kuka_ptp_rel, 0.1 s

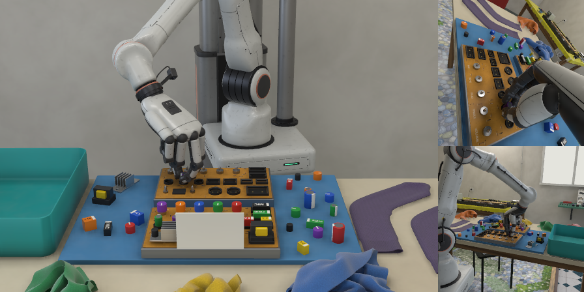R joints 48 9 111 22 75 -128, 469 -246 61, 1 0 -100, 79 62 1, 5, tips 21 50 177, 34 76 178, 9 77 177, -14 60 80, -31 60 72. Torso joints 363. Base. Camera 1850 -422 684, -91 17 -37, 19 98 -1

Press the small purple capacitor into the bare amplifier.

PTP_REL {A1 -0.03, A2 0.12, A3 0.09, A4 0.14, A5 -0.20, A6 -0.07}
GRIP(0.0)
